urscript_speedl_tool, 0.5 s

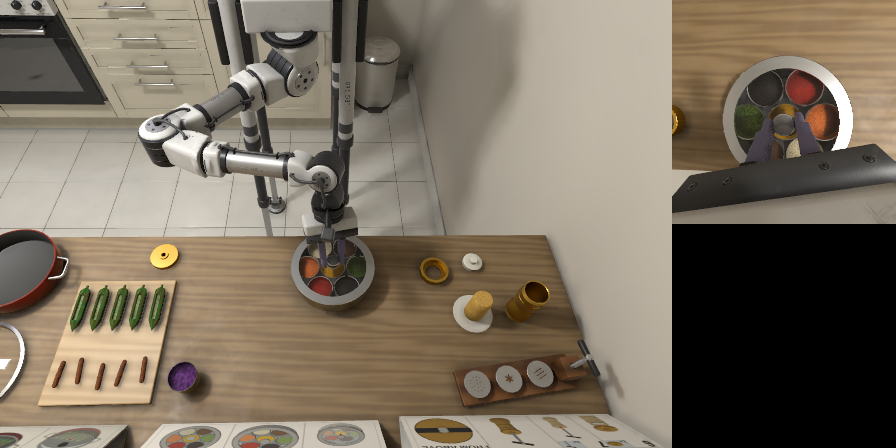R 10 805 441, 8 93 -36, -97 -1 -23, 29. Base. Camera 883, 2 83 56, 100 -2 0

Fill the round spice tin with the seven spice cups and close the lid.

speedl(in_tool([0.004, 0.001, -0.005, 0.00, 0.01, 0.00]), a=5)
rq_move(135)
set_base([0.000, 0.000, 0.000])
